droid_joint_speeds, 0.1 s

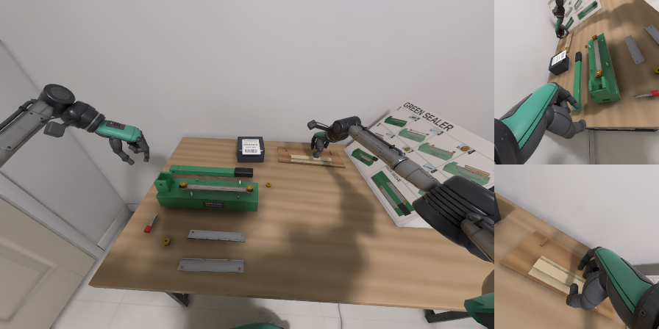R joints 67 47 -52 57 56 -54 25, 684 -421 48, 2 10 -99, 96 -29 -1, 18, tips 17 24 107, 17 70 107, 6 43 75, -10 40 66, -21 39 60. L joints 78 37 -49 55 94 -89 -66, 616 253 143, 0 0 -100, -20 98 0, 14, tips 15 -26 124, 15 -67 126, 6 -44 75, -10 -40 66, -21 -39 60. Torso joints 231. Base. Head -10 33. Camera 149 -16 490, 74 -15 -66, -17 -98 2

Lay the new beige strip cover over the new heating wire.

[-0.08, -0.02, 0.01, -0.05, 0.00, 0.10, -0.03, 0.81, 0.000, 0.000, 0.000, 0.000, 0.000, 0.000, 0.000, 0.000, 0.000, 0.000, 0.000, 0.000, 0.000, 0.000, 0.000, 0.00, 0.00, 0.00, 0.00, 0.00, 0.00, 0.00, 0.85, 0.000, 0.000, 0.000, 0.000, 0.000, 0.000, 0.000, 0.000, 0.000, 0.000, 0.000, 0.000, 0.000, 0.000, 0.000, 0.000, 0.000, 0.000, 0.00, 0.00, 0.00]
